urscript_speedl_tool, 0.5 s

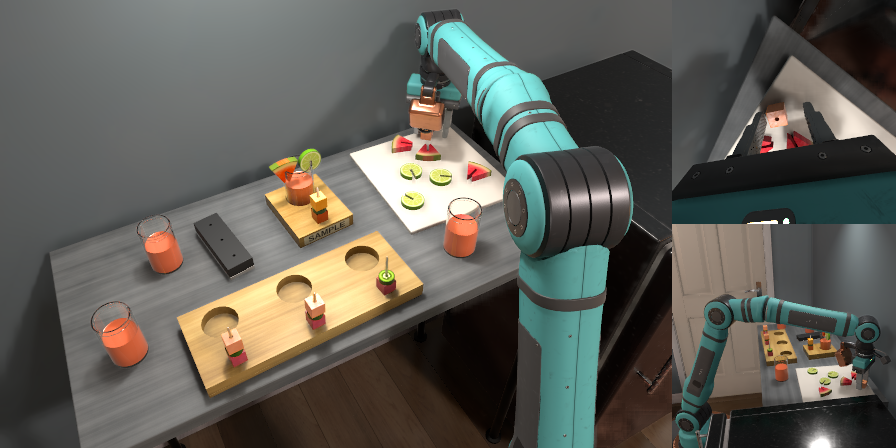R 179 712 1015, 0 100 0, 95 0 -31, 52. Base. Camera 1625, -3 70 71, 100 5 0

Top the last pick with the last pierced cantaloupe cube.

speedl(in_tool([0.000, 0.002, 0.001, 0.00, 0.00, 0.00]), a=5)
rq_move(212)
set_base([0.000, 0.000, 0.000])
